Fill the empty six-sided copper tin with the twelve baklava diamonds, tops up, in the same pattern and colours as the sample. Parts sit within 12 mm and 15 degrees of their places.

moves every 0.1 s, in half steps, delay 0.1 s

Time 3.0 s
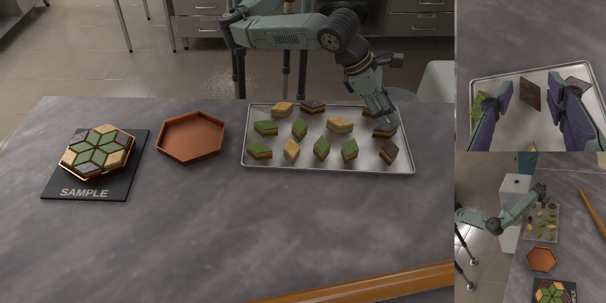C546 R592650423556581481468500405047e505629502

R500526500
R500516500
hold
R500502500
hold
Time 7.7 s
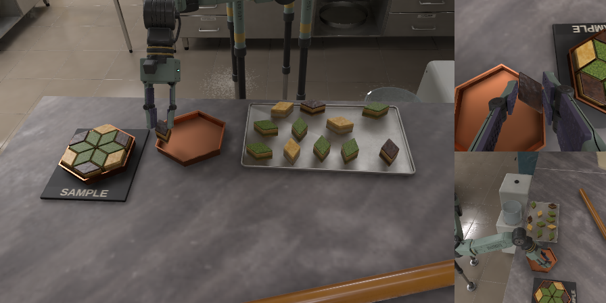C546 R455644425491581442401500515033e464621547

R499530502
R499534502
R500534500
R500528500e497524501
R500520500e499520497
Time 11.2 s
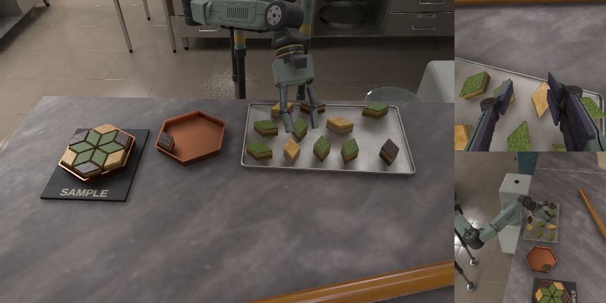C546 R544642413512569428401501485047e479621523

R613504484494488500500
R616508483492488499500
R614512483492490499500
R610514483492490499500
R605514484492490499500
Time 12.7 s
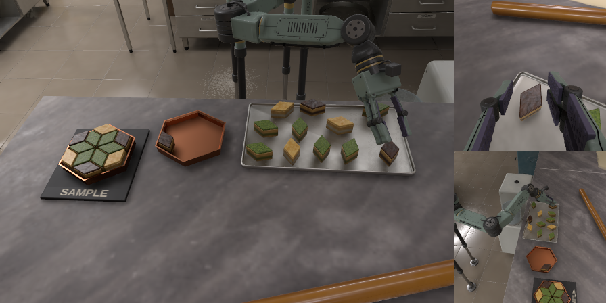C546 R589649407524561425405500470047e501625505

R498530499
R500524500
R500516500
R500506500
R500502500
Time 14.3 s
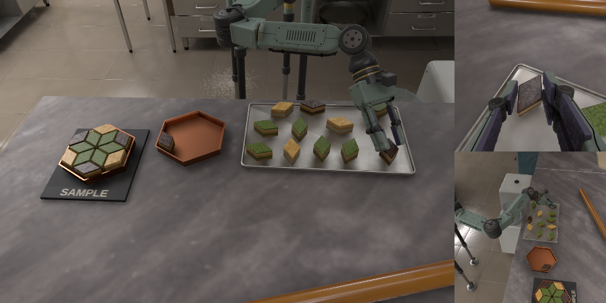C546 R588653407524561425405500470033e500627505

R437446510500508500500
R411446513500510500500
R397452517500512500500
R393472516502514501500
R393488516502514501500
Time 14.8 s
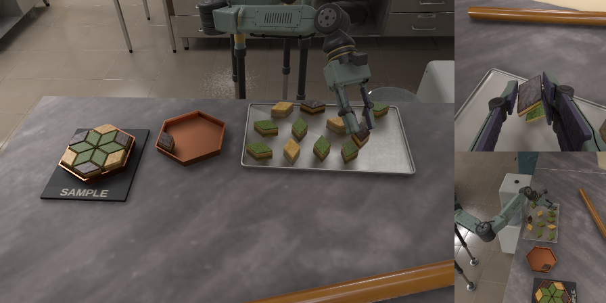C546 R565641411516561423402500479033e488622515

R392498517500514500500
R390500519500514500500
R390500517500514500500
R391502515502514501500
R393502516500514500500e459502556
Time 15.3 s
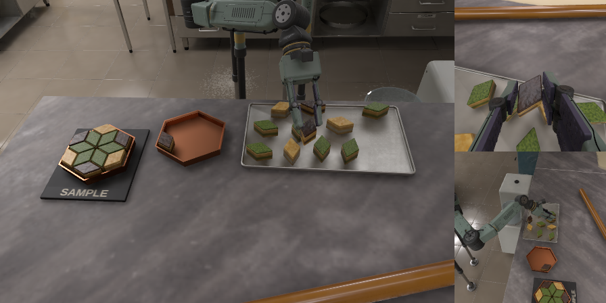C546 R536640415507561421400500492033e474624529

R390500517500514500500
R390502519500514500500
R392506517502514501500
R392508517500514500500
R390510517500514500500
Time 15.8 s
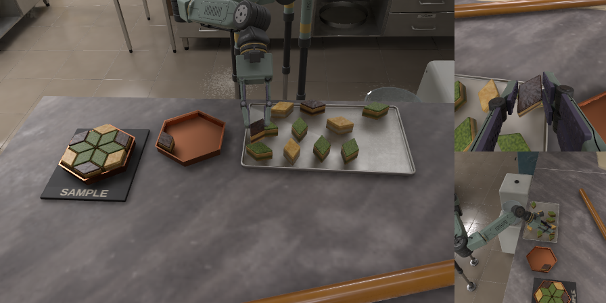C546 R507641419497562421400500505033e465626543

R397510517500514500500
R404510515500514500500
R426510512500510500500
R453508507499506502500
R478504503
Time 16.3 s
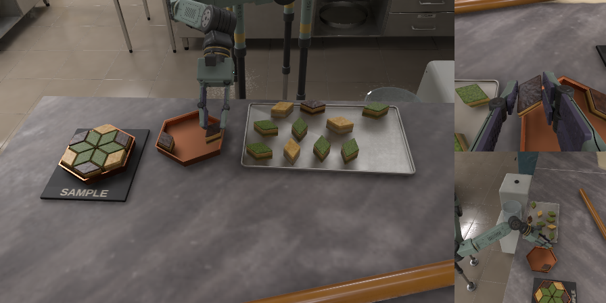C546 R485644422489561422401500514033e461629552

R493500502
hold
hold
hold
R502508501
R502518501
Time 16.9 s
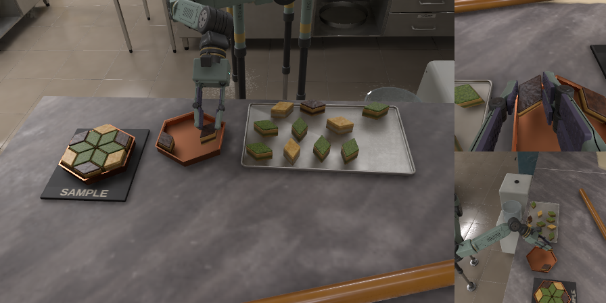C546 R484644422488561422401500514033e461629552

R500530500
R497536501
R499536502
R500528500
R502520501500498500500
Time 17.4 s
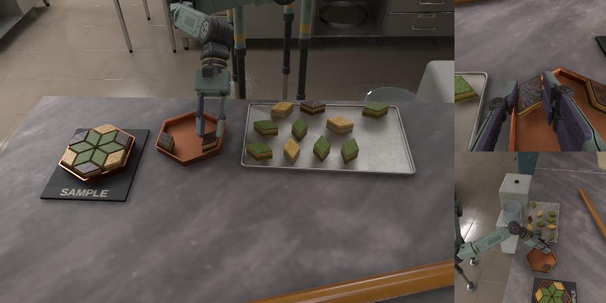C546 R484653422488561422401500515033e461634553

R500512500
hold
hold
hold
R500500500500500500510
hold
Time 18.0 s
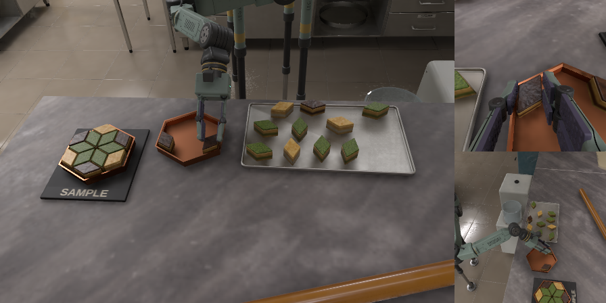C546 R484654422489561422401500514033e461635554

hold
hold
hold
hold
R500492500
R500482500
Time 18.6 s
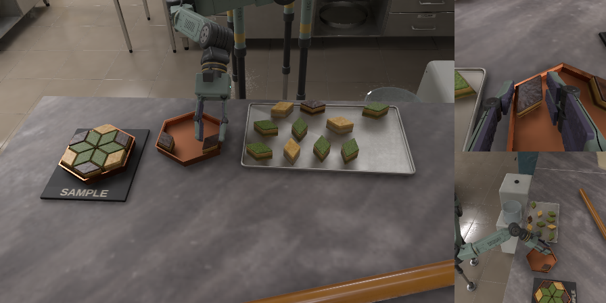C546 R484654422489561422401500514043e461635554

R506466502e499476497
R514454503501498498500
R535452504500490500504
R562460505500482500500
R587476507500476500500
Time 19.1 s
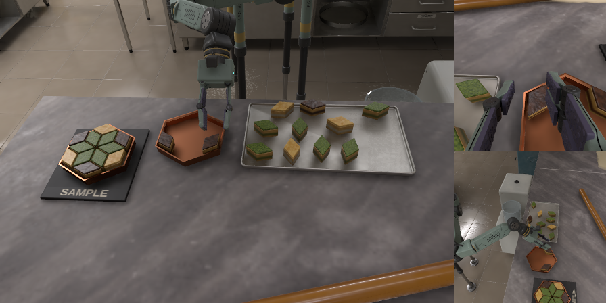C546 R492643423495561421400500507046e461629552

R600490510500472500500
R609498510500468500500
R607500510500468500500
R609500510501468498500
R612502512501468498500
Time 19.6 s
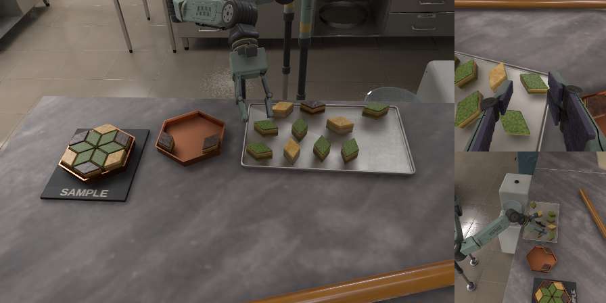C546 R520642427516561423402500479047e463630547

R608504512500468500500
R612508514500468500500
R606510512500470500500
R606514512502468501500
R604514511502468501500
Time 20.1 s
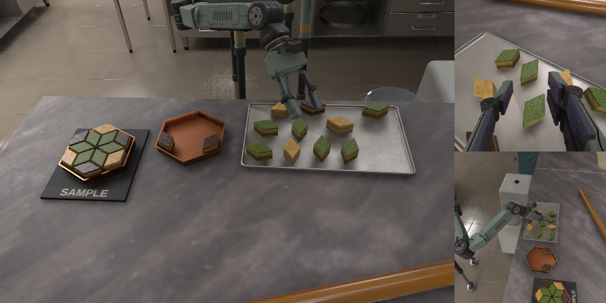C546 R549644430537562431412500452047e468631538

R594514510501472498500
R573512509501480498500
R545510505500488500500
R522506503500492500500
hold
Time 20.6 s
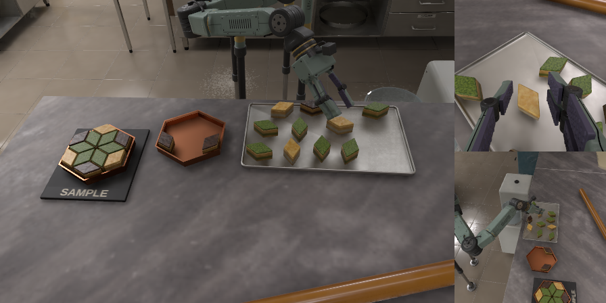C546 R565647432548562438421500438047e473633530

R500500500
hold
hold
R498510499
R498520499500498500500e496508505
R500528500
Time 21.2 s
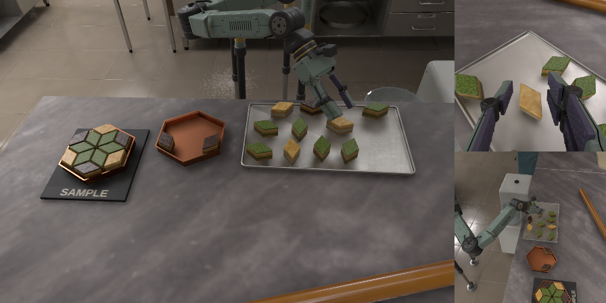C546 R565649432549562439422500438047e472634531

R500528500
R499524502
R499518502
R500508500
hold
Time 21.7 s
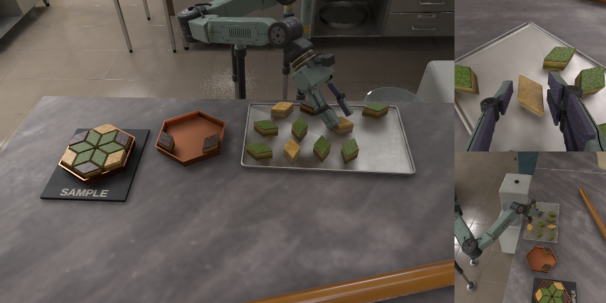C546 R565655432549562439422500437047e472637531

hold
hold
R500500500500500500484
hold
hold
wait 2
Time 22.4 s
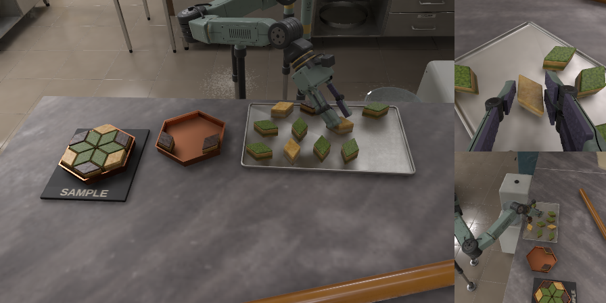C546 R565655432549562439422500437035e472637531

hold
R496492501500502500496
R489478500500504500500
R467460503500510500500
R439448506500518500500
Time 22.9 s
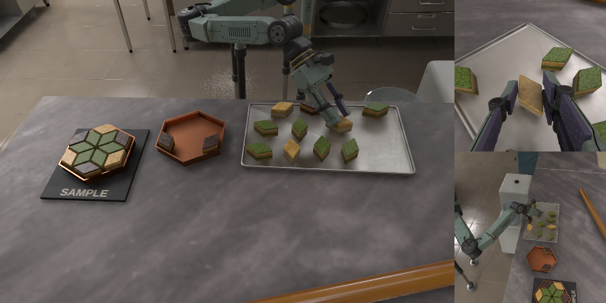C546 R564651432548562438421500439033e471635533

R416446509500524500500
R406456509500528500500
R397470509500530500500
R395488510500532500500
R395498510500532500500
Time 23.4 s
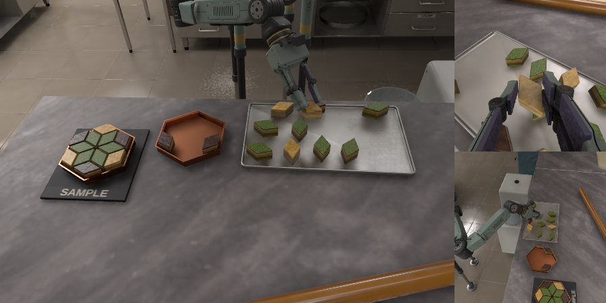C546 R539640435532562428408500460033e464629546

R397500511500532500500
R395502510500532500500
R397506511499532502500
R395510510499532502500
R395510510500532500500
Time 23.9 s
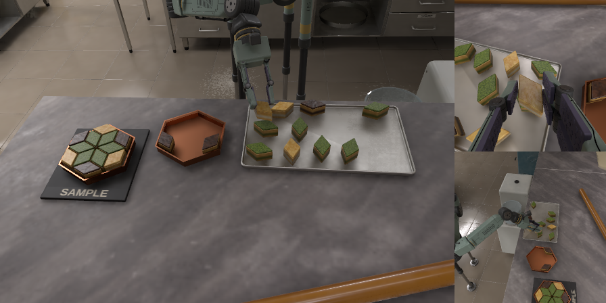C546 R511641437509561422401500488033e459630559

R401510510500532500500
R407510512502530501500
R427510508502522501500e496492524
R456506504500514500500e497494514
R478502501
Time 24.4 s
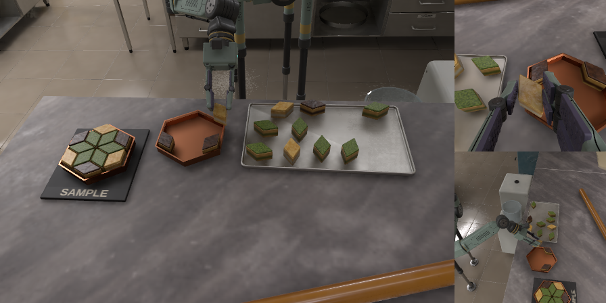C546 R488644439490562422401500513033e457629566

R493500502
hold
hold
hold
R500508500500502500500
R500520500
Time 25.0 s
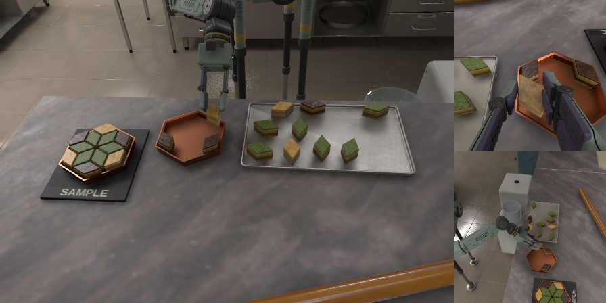C546 R487644439489562422401500514033e457630567

R503530499
R500534500
R500532500502500501500
R500528500
R502520501
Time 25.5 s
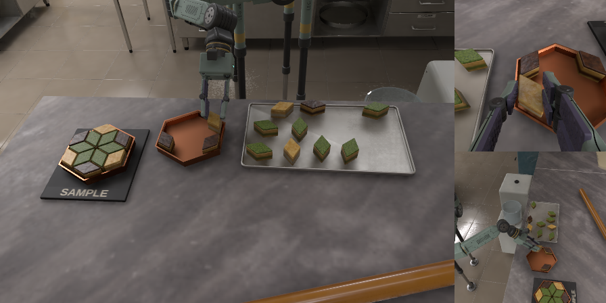C546 R487652439488562423401500515033e457634567

R500514500
hold
hold
hold
R500500500500500500510
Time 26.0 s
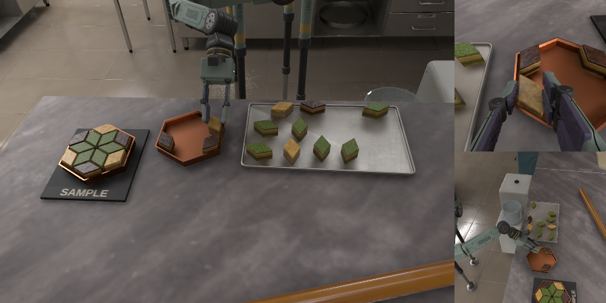C546 R487655439488562423401500515033e457635567

hold
hold
hold
hold
hold
R500492500
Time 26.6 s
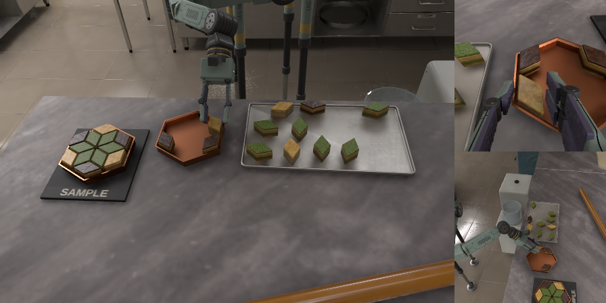C546 R487655439488562423401500515043e457635567

R500482500
R504468501500502500500
R511454504500504500500
R529450508500510500504
R551460511500518500500
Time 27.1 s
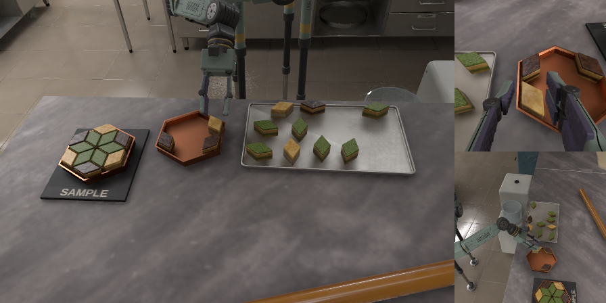C546 R490645440485562423402500519044e458629565

R569476514498524499500
R583490518498528499500
R588500520500532500500
R588508520500532500500e542454409
R591512519499532502500
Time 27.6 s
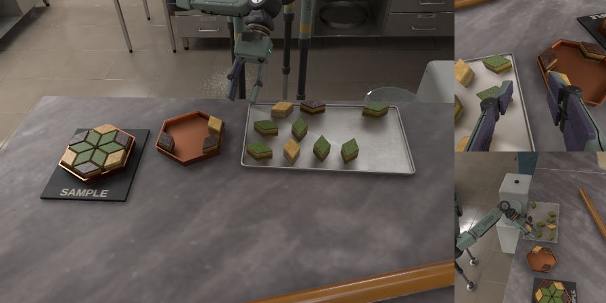C546 R511643445466562429410501543047e464619548

R590514521499532502500
R586514520502532501500e569444405
R580514519502530501500e578418421
R559510514500522500500e565434447
R537510509501514498500e540474465
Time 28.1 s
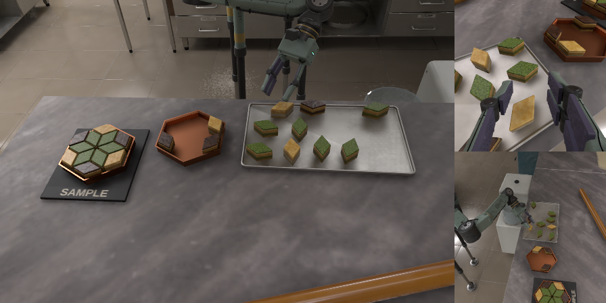C546 R531646450448561440424500565047e482604526

R518508504e519494481
hold
R500500500500500500500
hold
R500500500
R500506500
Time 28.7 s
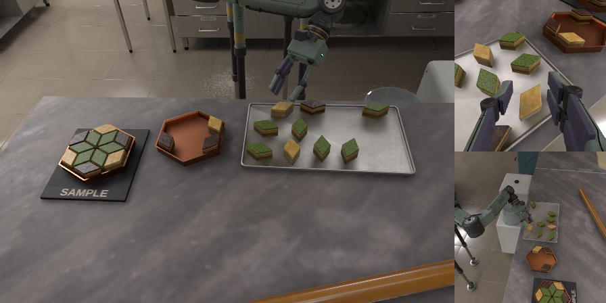C546 R534647451447561442426500567047e484603524

R499516502
R499524502
R500530500
R502528501
R502520501
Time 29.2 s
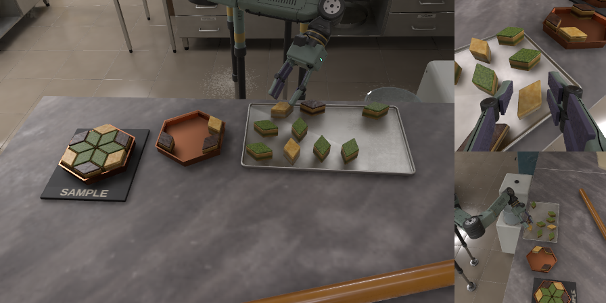C546 R534653451447561442426500567047e484606523

R500510500
R500504500
hold
hold
R500500500500500500484
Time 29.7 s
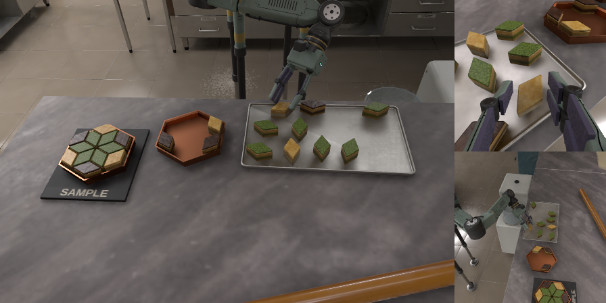C546 R534655451447561442426500567047e484607523

hold
hold
hold
hold
hold
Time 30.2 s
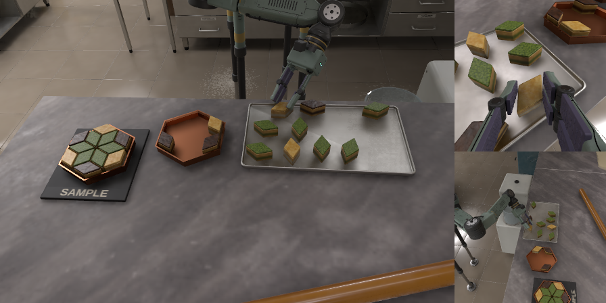C546 R534655451447561442426500567034e484607523

R496492499500502500496
R489480494
R474462484500506500500
R450446472500510500500
R430446463500514500500
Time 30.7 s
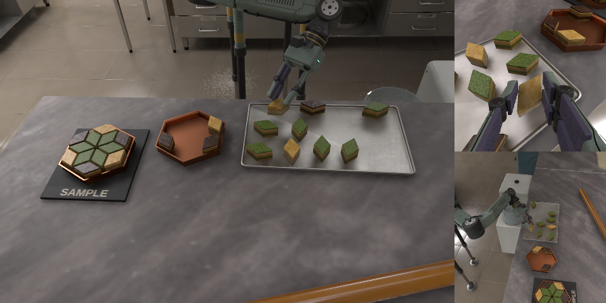C546 R528647448444562444429500571033e483604525

R420454457500516500500
R417470454500516500500
R415486451497516501500
R415498453497518501500
R415502453499518502500
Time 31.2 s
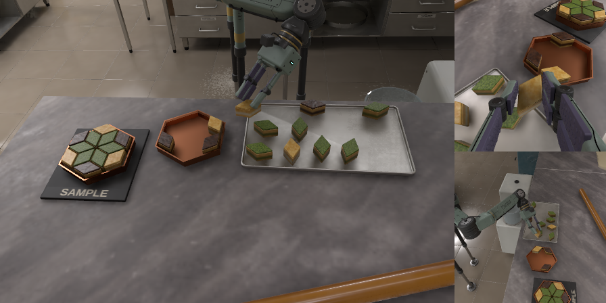C546 R506641435437562454441500581033e481603528

R417502452499516502500
R415506451499516502500
R415508453498516499500
R415510453498516499500
R420512455499516502500
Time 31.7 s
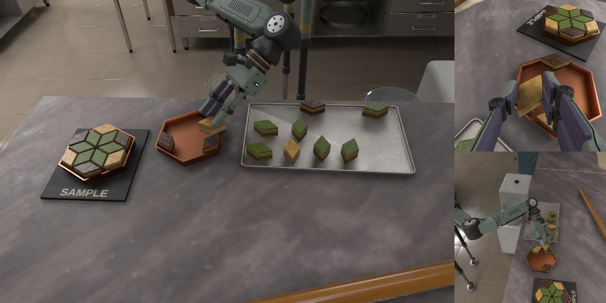C546 R483642423430562465455500589033e483606524

R428512458499514502500
R444510466497512501500
R463508479
R484504490499502502500
hold
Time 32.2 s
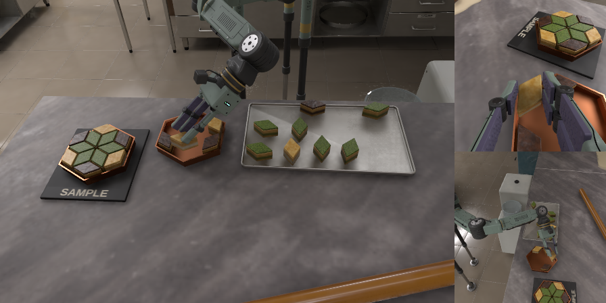C546 R470644415427562471463500593033e486610519

hold
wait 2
R501508498
R501518498
R500530500
R502536501
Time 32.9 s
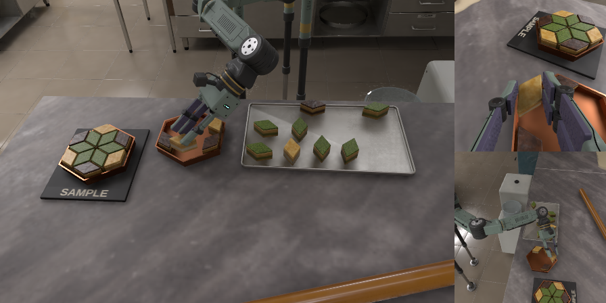C546 R470647415427561471463500593033e486611518

R500536500
R500528500
R500520500
R500512500
hold
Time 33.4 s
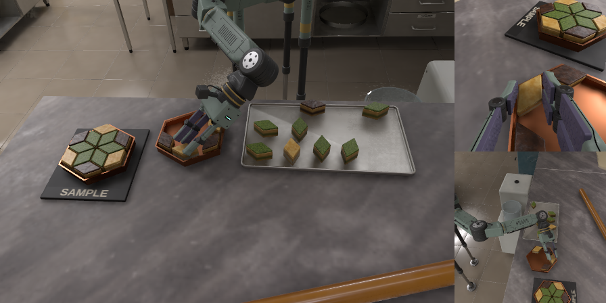C546 R470654415427561471463500593033e486615518

hold
hold
R500500500499500502510
hold
hold
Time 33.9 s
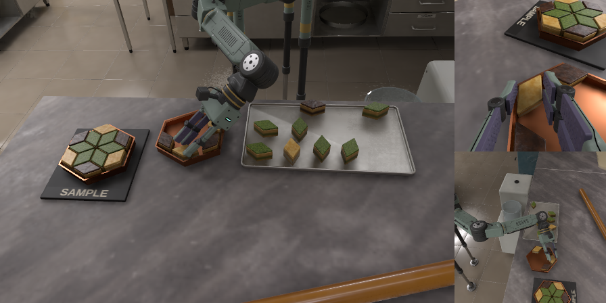C546 R470655415426561471463500593041e486615518

hold
R502492501
R502482501
R515466499500494500500
R533454497501488498500
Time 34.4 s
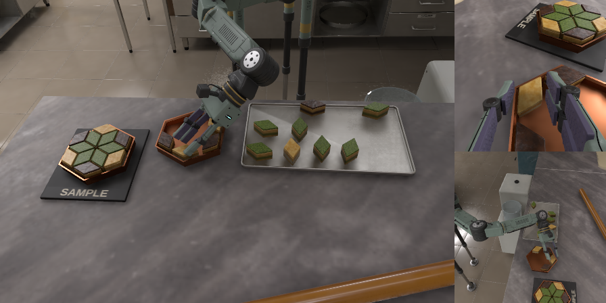C546 R472651415427561469461500592043e486613519

R559452495500478500504
R583460493500470500500
R600474493500464500500
R607488491500462500500
R606498493501462498500
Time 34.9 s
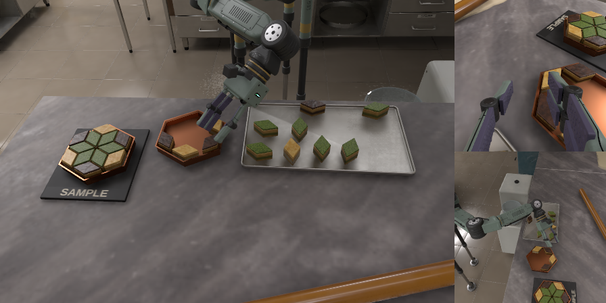C546 R494642413438561451438500579047e485607521

R607502491501460498500
R606502493500460500500
R609502491500460500500
R609500491501460498500
R604502492501462498500
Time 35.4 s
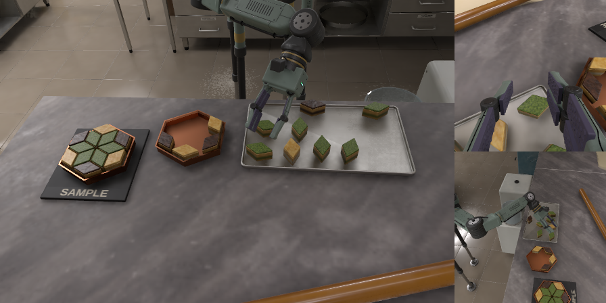C546 R522642412459561432414500552047e486607520

R608504493500460500500
R604508492500462500500
R606510493501462498500
R606514493501462498500
R604514494500462500500
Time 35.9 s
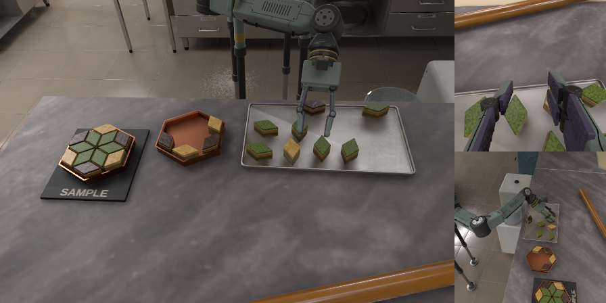C546 R551644410485561422402500519047e490610515

R593514494500464500500
R575512497500472500500
R545510499500482500500e509504493
R520506498
hold
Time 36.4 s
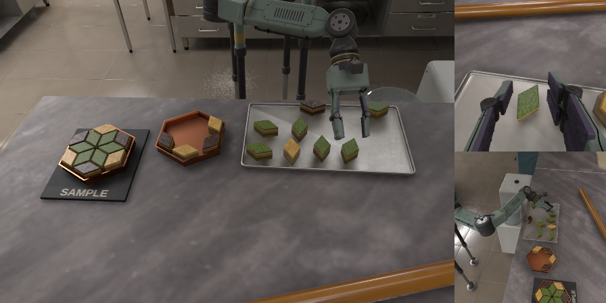C546 R567647410501561421400499498047e494612512

R500500500
hold
R500500500
R500506500
R499516502501498498500
R499524502
R499528502
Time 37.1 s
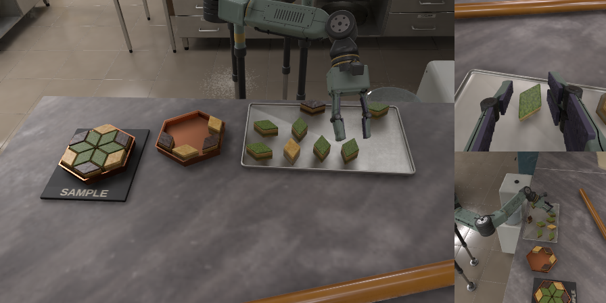C546 R567649410503562421400501497047e493614512

R502526501
R500520500
R500512500
hold
R500502500
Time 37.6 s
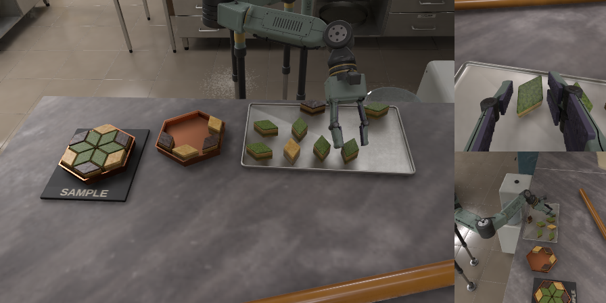C546 R567654410503562421400501497047e493617512

hold
hold
R500500500500500500484
hold
hold
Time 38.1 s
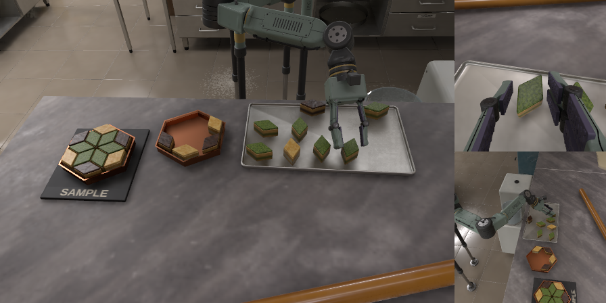C546 R567655410503562421400501497043e493617512

hold
hold
hold
R500492500
R497478501500500500496
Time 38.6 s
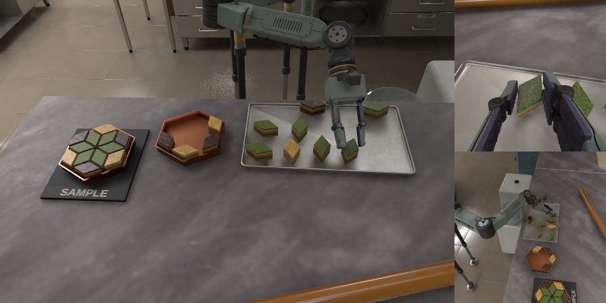C546 R567654410503562421400501497033e493617512

R485460505
R466446512500502500500
R445442519501504498500
R421452527499504497500
R406472533499504497500e439488566
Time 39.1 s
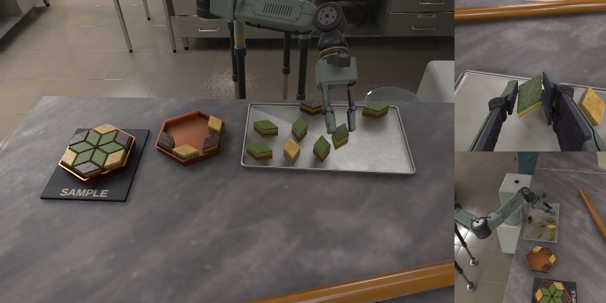C546 R556642414502561421400502499033e485611520

R401488533501506496500e440496570
R397496534501506496500e440504574
R399502535501506496500
R397502534501506498500
R399500535499506497500
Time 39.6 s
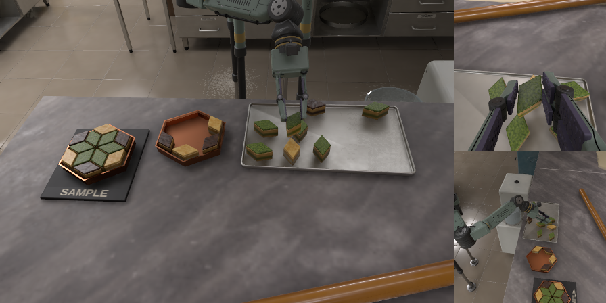C546 R529640423500561421400505504033e470613539

R401500535499506496500
R399502535501506496500
R399504535501506496500
R399506535501506498500
R396510536499506497500e479514573
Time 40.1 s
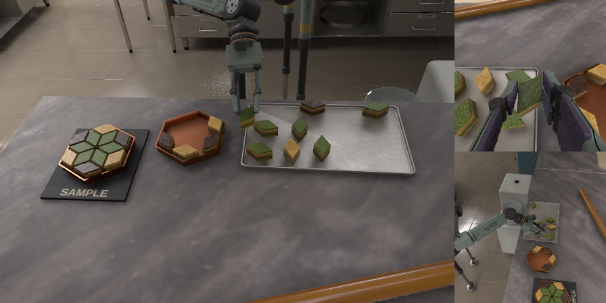C546 R502641432497561421401508509033e460618558

R399510535499506497500e482516570
R403510534501506498500
R411512530501506496500
R433510523
R457508515
